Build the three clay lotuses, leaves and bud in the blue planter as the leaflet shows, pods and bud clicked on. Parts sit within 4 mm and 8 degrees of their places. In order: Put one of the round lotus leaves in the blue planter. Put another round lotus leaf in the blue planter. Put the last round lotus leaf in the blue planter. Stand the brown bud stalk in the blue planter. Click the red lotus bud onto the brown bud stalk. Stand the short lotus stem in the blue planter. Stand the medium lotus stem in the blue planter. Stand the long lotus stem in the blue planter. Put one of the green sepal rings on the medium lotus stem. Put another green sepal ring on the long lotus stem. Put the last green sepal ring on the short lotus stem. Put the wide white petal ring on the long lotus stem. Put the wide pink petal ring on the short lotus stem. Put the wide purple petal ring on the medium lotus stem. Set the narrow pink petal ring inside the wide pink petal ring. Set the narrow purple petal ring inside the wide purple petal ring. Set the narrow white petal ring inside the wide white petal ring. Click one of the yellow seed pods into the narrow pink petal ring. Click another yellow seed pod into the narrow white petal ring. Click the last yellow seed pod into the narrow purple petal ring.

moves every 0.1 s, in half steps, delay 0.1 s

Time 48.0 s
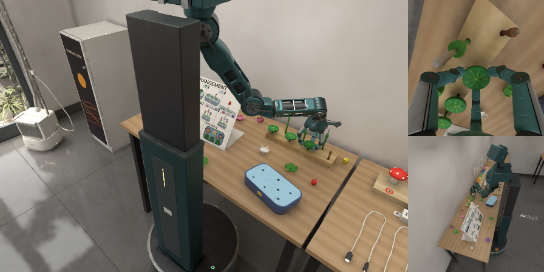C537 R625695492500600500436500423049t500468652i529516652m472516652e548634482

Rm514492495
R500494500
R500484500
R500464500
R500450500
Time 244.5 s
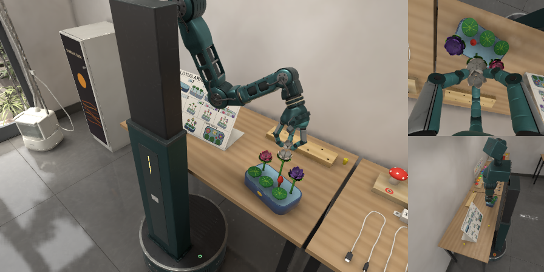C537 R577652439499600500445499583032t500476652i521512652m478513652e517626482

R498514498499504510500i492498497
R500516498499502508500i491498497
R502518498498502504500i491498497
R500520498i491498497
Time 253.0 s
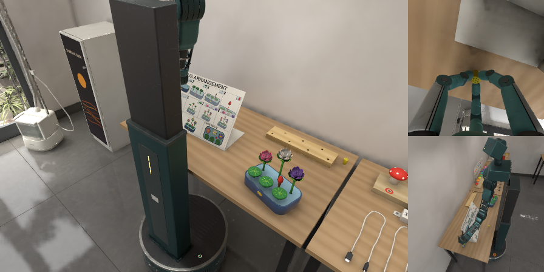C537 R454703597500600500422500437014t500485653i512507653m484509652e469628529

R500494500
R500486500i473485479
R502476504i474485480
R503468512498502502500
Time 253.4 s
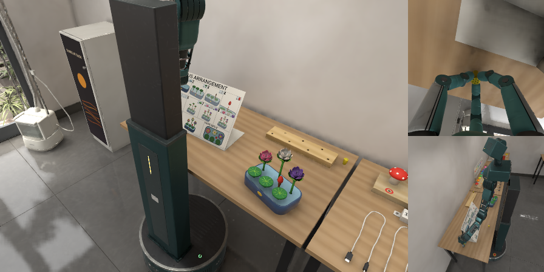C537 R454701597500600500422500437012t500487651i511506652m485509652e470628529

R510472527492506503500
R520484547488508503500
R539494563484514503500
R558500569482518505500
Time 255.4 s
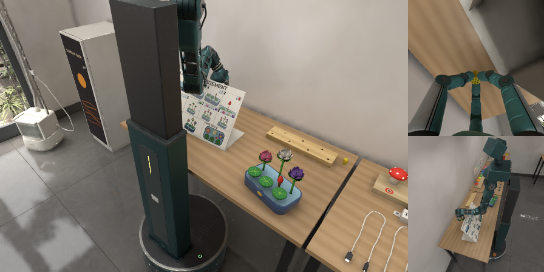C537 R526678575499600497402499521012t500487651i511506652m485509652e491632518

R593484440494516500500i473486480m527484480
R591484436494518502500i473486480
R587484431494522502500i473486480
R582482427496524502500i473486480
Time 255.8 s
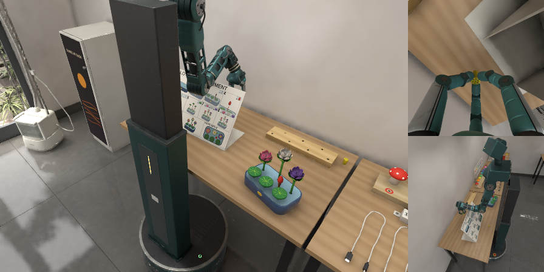C537 R546675561496600494406498534012t500487651i511506652m485509652e497632517

R576482420498524504500i473486480
R569482412498526504500i473486480
R559482407498528502500i473486480
R548484402500530500500i473487480m527484480
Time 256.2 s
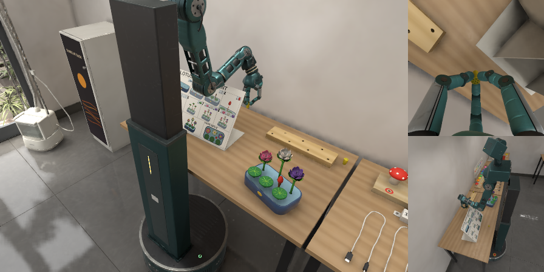C537 R561671543491599494414495551012t500487651i511506652m485509652e503631514

R535486395500530496500i473487480m527484480
R523488392500530494500i473487480m527484480
R511488391502530494500i473487480m527484480
R503490389501532492500i473487480m527484480
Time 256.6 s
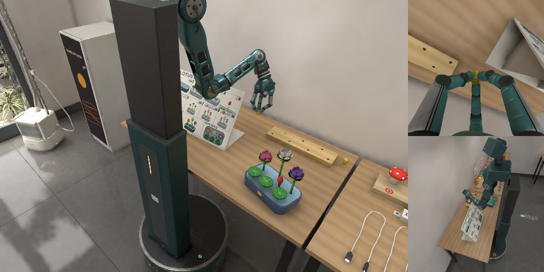C537 R568668520492600498428496569012t500487651i511506652m485509652e503632507

R497490388499532492500i473487480m527484480
R491488388497532492500i473487481m527484480
R489486389497532492500i473487481m527484480
R491486390498532494500t499520488i473487481m527484480
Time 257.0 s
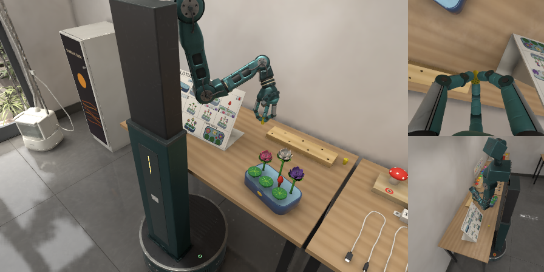C537 R567665496498600500446499584012t500487651i511506652m485509652e499633502

R491486390498532496500t499520488i473487481m527484480
R493486390500530496500t499520488i473487481m527484480
R493488392500528498500t499520488i473487481m527484480
R493490396498528500500t499520488i473487481m527484480
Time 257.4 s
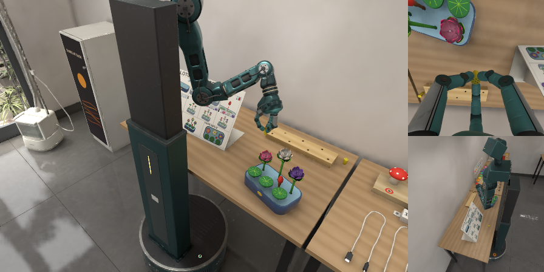C537 R566663472501600501467500594012t500487651i511506652m485509652e501633497

R493498410498524502500t499520488i473487481m527484480
R494506428498518502500t499520488i473487481m527484480
R496512454498510500500t499520488i473487481m527484480
R498514478498504500500t499520488i473487481m527483480
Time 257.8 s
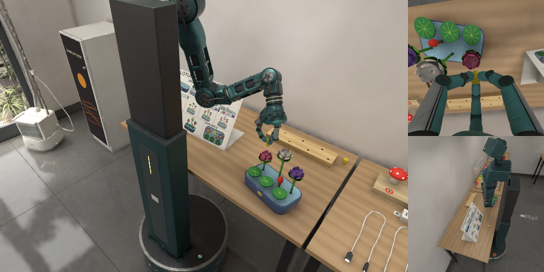C537 R564663454500600500483500598012t500487651i511506652m485509652e505632492

R497510492500502500500t499520488i473487481
Rt499520488i473487481
Rt499520488i473487481
R502500502498500500500t499520488i473487481m527483480
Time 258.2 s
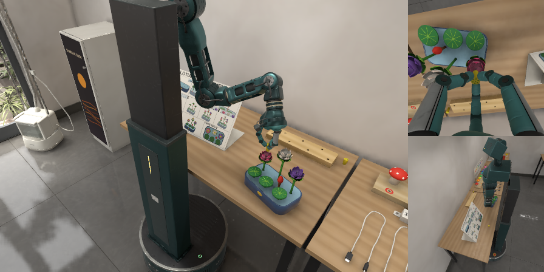C537 R564664453500600501484499599012t500487651i511506652m485509652e504632492

Rt499520488i473488481m527483480
R500500500t499520488i473488481m527483480
Rt499520488i473488481m527483480
R498504500502500498500t499520488i473488481m527483480
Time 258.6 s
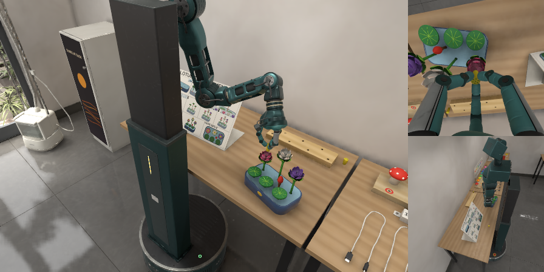C537 R564664453500600500484500599012t500487651i511506652m485509652e504632492

R498508500t499520488i473488481m527483480
R496512498504500496500t499520488i473488481m527483480
R496516498505500494500t499520488i473488481m527483480
R496516498t499520488i473488481m527483480
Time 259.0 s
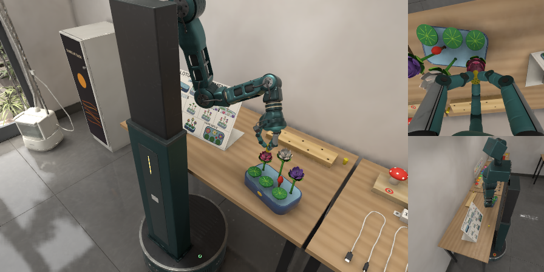C537 R563667453502600502484498599012t500487651i511506652m485509652e502632493

R496516498t499520488i473488481m527483480
R500518500t499520488i473488481m528483480
R500518500t499520488i473488481m528483480
R500516500t499520488i473488481m528483480
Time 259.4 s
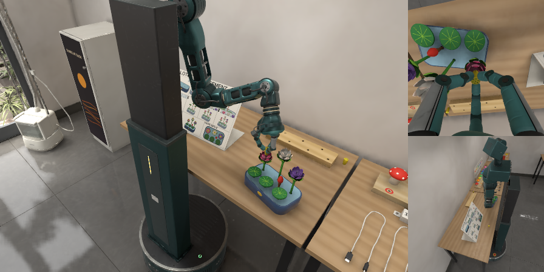C537 R563670452503600503484498599012t500487651i511506652m485509652e501633493

R500514500t499520488i473488481m528483479
R500514502t499520488i473488481m528483479
R498514502t499520488i473488481m528483479
R496518502t499520488i473488481m527483480
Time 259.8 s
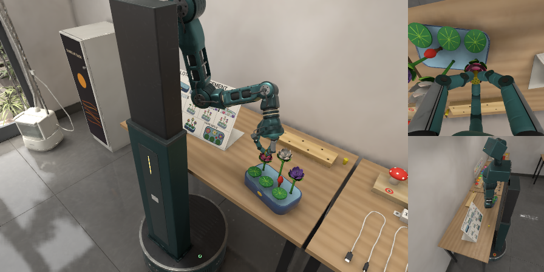C537 R563673452504600503484498599012t500487651i511506652m485509651e500633493

R496524502t499520488i473488481m527483480
R496524502t499520488i473488481m527483480
Ri474485480m527485482
R498512502
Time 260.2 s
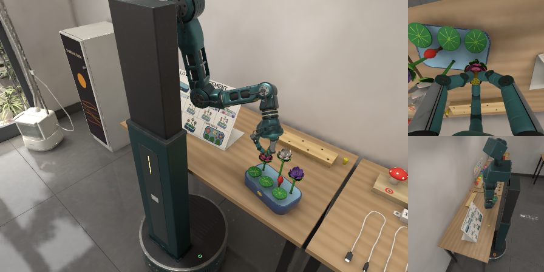C537 R563673452505600502484499599011t500487651i510506651m485509651e499633494

R500502502
R502500502
hold
hold
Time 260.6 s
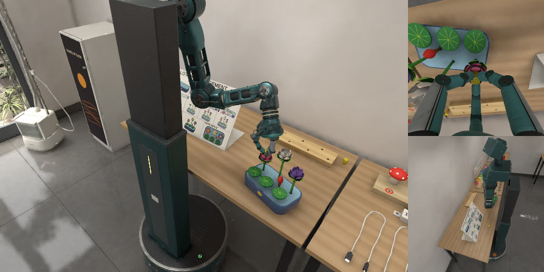C537 R563673452504600503484498599011t500487651i510506651m485509651e500633493

hold
R498500500t500513493i483490489m517490490
Rt500502499i497498499m503498499
Rt500499500i501500500m499500500
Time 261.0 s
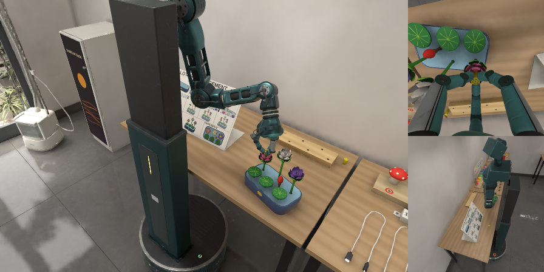C537 R563673452504600503484498599012t500486651i511506651m485509651e500633493

R500500500t500499500m499501500
R500498500t500498499i501501499
R500496500t500498500i502501500m499501500
R502492500t500492500i509505500m494504500
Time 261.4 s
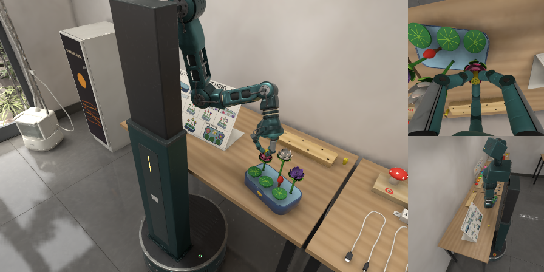C537 R563672452503600503484498599017t500484651i512507652m483510652e500633493

R500484500t500487501i514508500m488507500
R498472500m491505500
R494464502500502500500t500493501i507504501m496502501
R485470507500508502500
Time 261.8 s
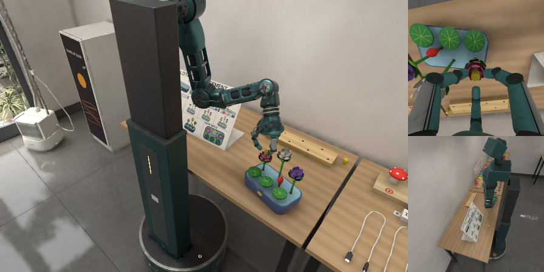C537 R563668452504600503484498599042t500471652i525514652m473516652e501633493

R471480512498516504500
R449496518498528504500
R434512524498536504500
R418524529498544504500
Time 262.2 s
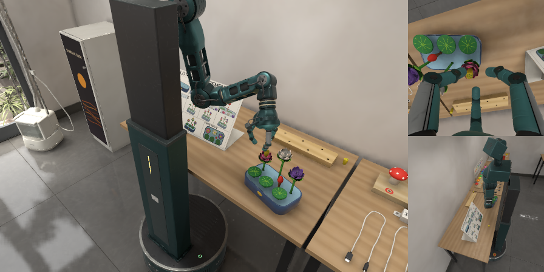C537 R554665455502600502500498600043t500470652i526515653m474515653e496634496

R408528534498548504500
R406532534500550504500
R406536534502548502500
R406538532502548498500
